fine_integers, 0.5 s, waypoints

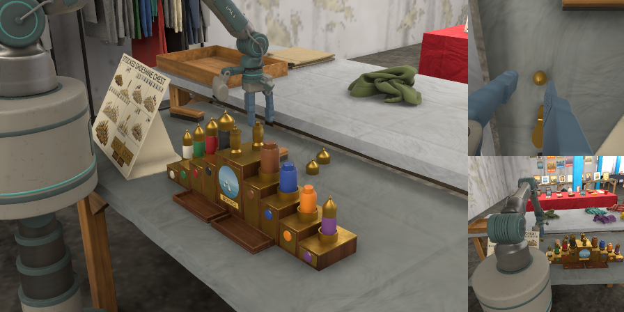R 690 69 787, 0 0 -100, -100 1 0, 49. Base. Camera -52 -1373 1340, 39 84 -38, 90 -43 -3
69044,6858,78722,22114,-22298,-89,4944,0,0,0

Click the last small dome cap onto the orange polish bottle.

68851,6860,73633,22105,-22395,98,4944,-2,-3,0
